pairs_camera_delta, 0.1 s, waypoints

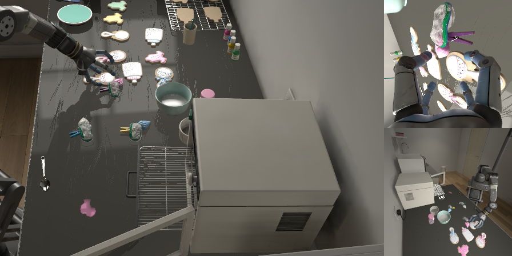R -311 -200 1603, 61 44 65, -66 -16 73, 80, tips 0 -47 124, 47 0 123, 0 46 123, -46 0 123. Camera 1102, 8 -67 -73

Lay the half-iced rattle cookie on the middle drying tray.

position x=+0 y=+0 z=+1 rotation rx=+0.0 ry=-0.8 rz=-0.1 grip=-11 thumb thumb_x=+0 thumb_y=+5 thumb_z=-1 index index_x=-11 index_y=+0 index_z=-1 middle middle_x=+0 middle_y=-11 middle_z=-1 ring ring_x=+11 ring_y=+0 ring_z=-1
